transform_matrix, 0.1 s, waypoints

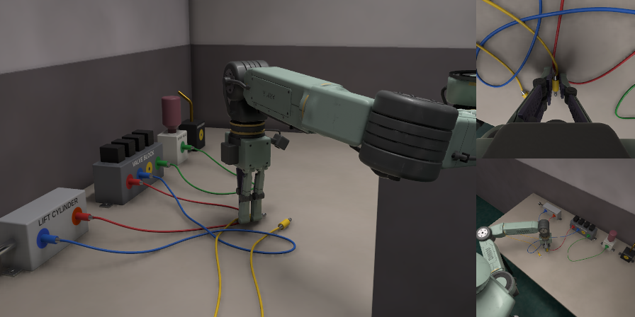R 630 73 22, 0 0 -100, 69 -72 0, 12. Base. Camera 408 936 380, 26 -93 -28, -96 -27 0
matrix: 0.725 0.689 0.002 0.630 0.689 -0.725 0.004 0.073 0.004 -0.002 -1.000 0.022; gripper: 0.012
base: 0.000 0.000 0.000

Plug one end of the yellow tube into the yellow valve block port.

matrix: 0.725 0.689 0.002 0.634 0.689 -0.725 0.005 0.069 0.004 -0.002 -1.000 0.053; gripper: 0.000
base: 0.001 -0.001 0.000
